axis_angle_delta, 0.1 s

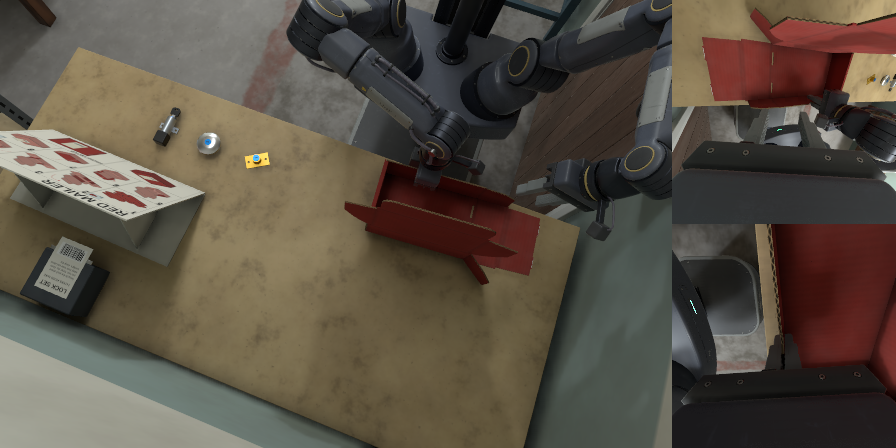R 402 39 35, 0 -1 -100, 100 8 0, 3. L 434 237 210, 3 -44 -90, 7 -90 44, 42. Base. Camera 835 -18 1049, -24 -9 -97, -36 93 1

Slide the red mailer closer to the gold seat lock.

right position: 0.0 0.1 0.0; rotation: -0.14 0.87 -0.47 0.2; gripper: 0.0
left position: 0.0 0.1 0.0
base: 0.0 -0.4 0.0
